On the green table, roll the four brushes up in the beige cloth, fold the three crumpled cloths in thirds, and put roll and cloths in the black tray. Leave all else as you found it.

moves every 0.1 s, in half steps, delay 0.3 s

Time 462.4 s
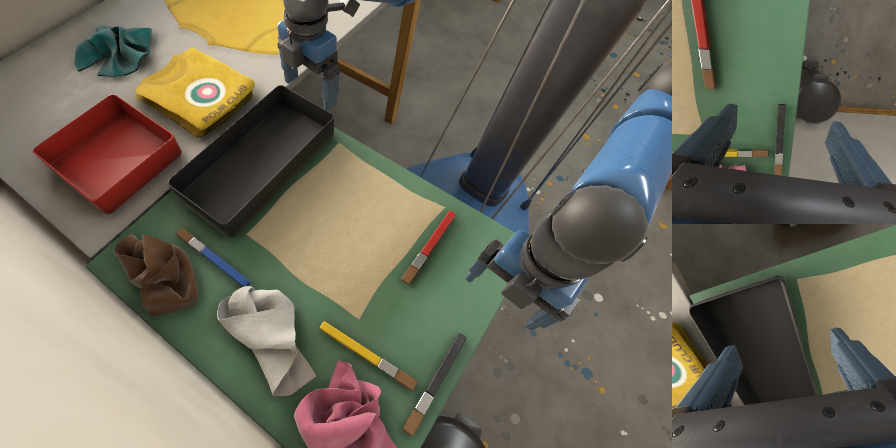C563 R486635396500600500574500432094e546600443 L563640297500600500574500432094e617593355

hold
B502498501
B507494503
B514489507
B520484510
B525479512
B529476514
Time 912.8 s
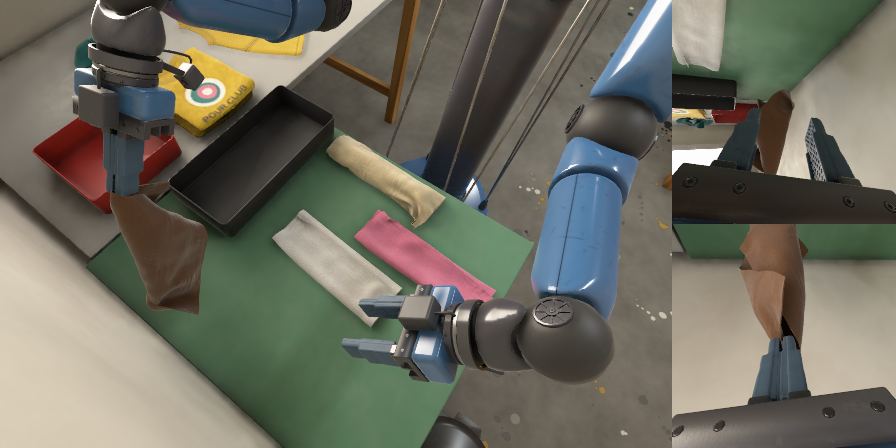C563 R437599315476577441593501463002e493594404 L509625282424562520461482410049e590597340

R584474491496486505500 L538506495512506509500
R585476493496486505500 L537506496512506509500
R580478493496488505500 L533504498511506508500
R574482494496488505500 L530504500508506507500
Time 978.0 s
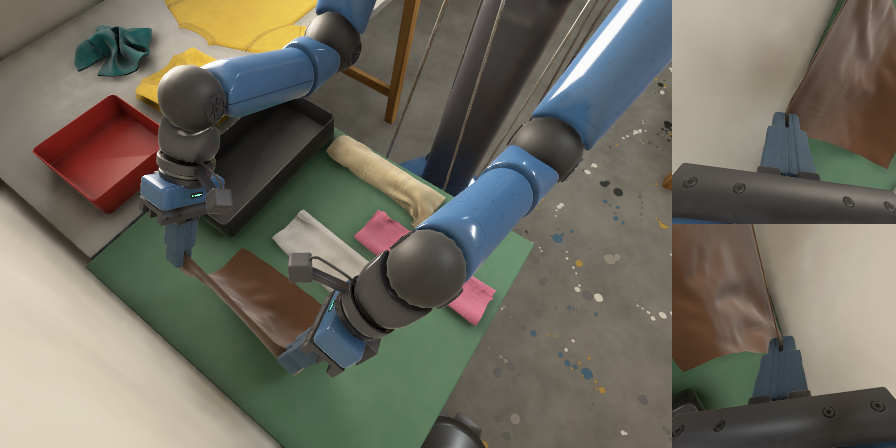C563 R443630306476580444444442441002e497611401 L485630272438573473528553580002e575610343

hold
R495506496 L500504496
R492512489 L496510493
R487518484 L493518488
R486522483 L492522486
R485526481 L490524485
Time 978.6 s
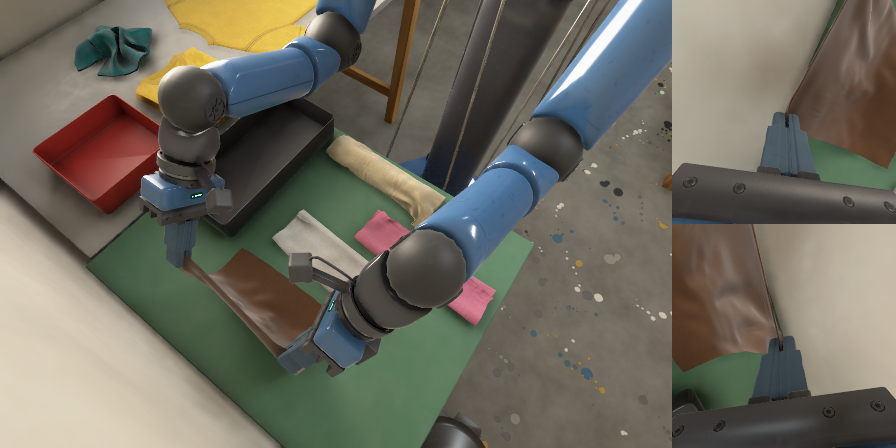C563 R442631305476580444444442441002e497611401 L485631272438573473528553580002e575610343

R484526479 L490524485
R485528481 L490526485
R486530483 L491528487
R487530484499500498500 L492528486
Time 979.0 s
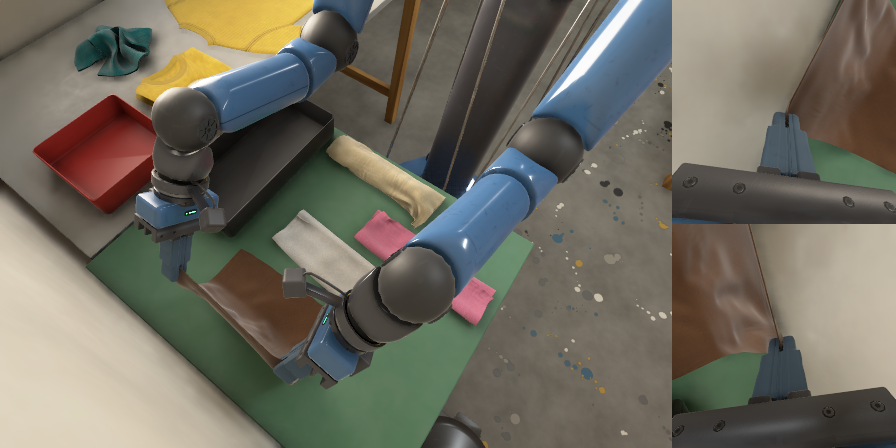C563 R439637301476580445444442441002e495608398 L483636268438573473528553580002e573608341

R491528487 L493528488
R492530489 L492528489
R492530489 L493530490
R493530490 L494530489
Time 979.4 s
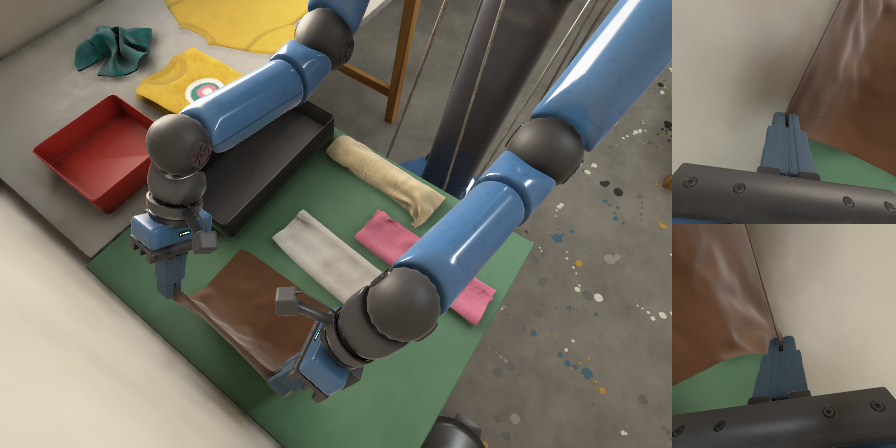C563 R436643297477580444444442441002e493606396 L481642265438573473528553580002e572607339

R493530492 L495532491
R495530496 L497532495
R497530499 L498530496
R502528504499500503500 L503526501498498501500
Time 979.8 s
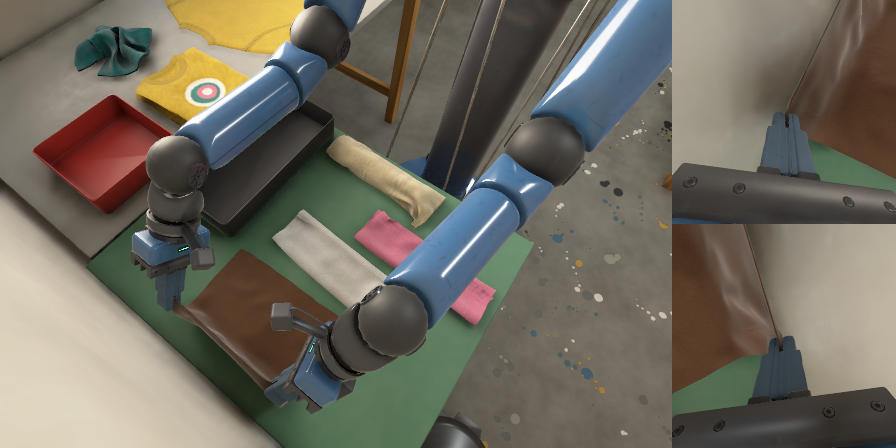C563 R435650295477580444444443441002e492604394 L479649263438573473528553580002e570604337

R505526509 L507526508
R509526513498500501500 L509526513498498501500
R510522515496500502500 L510522515497498504500
R511522517 L514522517497498504500
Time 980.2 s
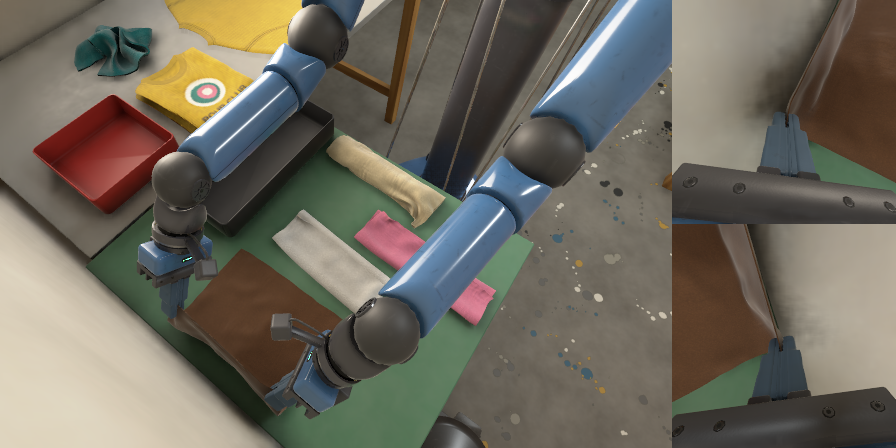C563 R434656294477580444444442441002e491604394 L478656262438573472527554580002e569603336

R513522520496502502500 L515522519496498502500
R516520521495502503500 L516520521496498502500
R516518521 L518518520
R513516520499500503500 L517516518498498501500
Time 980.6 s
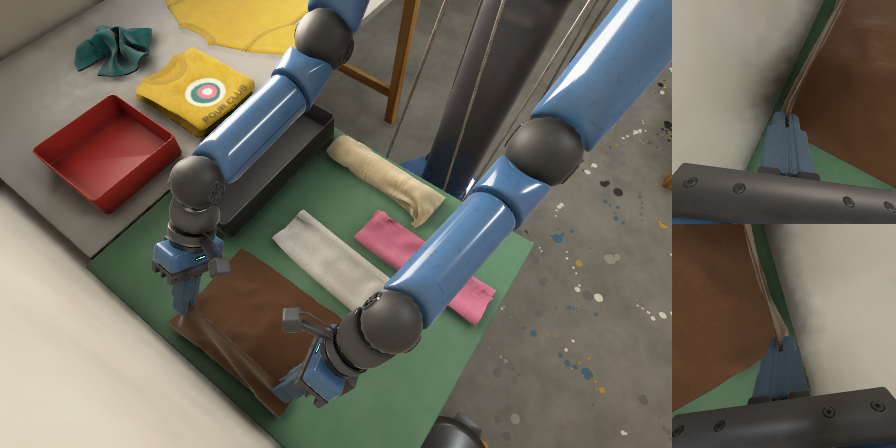C563 R436662297476578443445440442002e494607397 L481661265437571470526555579002e572607340

R513516520499500503500 L514516517498498501500
R512516518498500501500 L514518517498498501500
R511514517498500501500 L511514517
R509512513498500501500 L509512513498500501500
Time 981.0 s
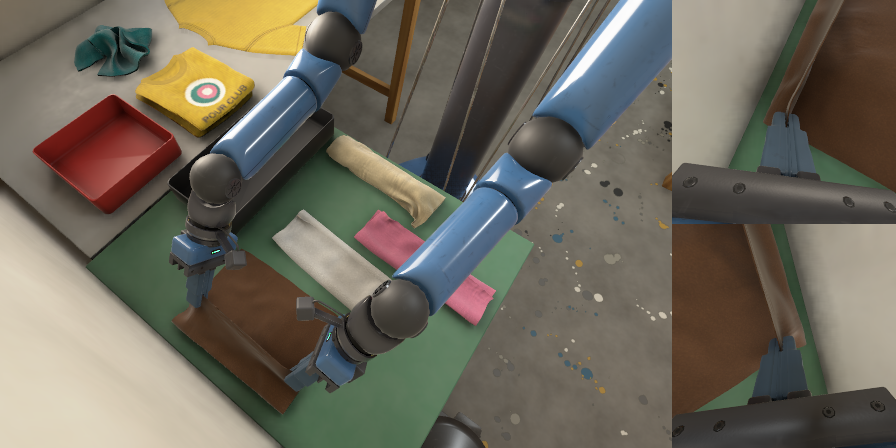C563 R439666301474577441445438444002e498612403 L484665270436570468524557578002e576612345

R507508510 L507508510
R503504505
hold
hold
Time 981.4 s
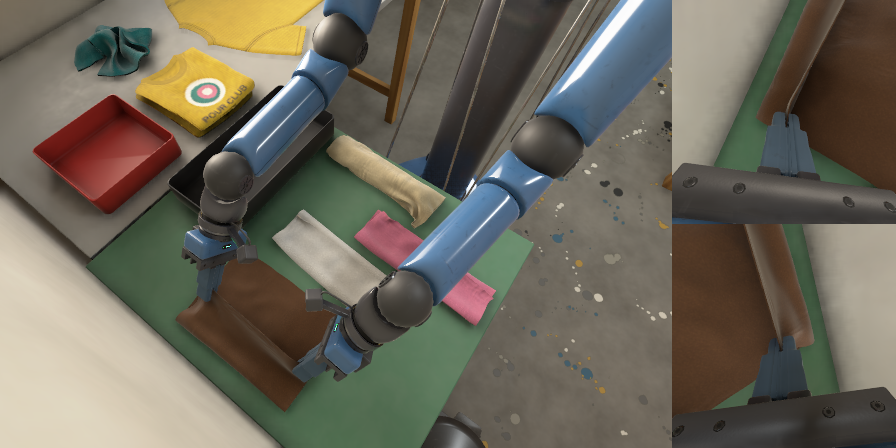C563 R442670305473576440446437444002e500616407 L486669273436569467523558578002e579615349

hold
R501498502500502500510 L503498501500500500510
R502496504500502500514 L504496503500500500514
R505496504 L503496505
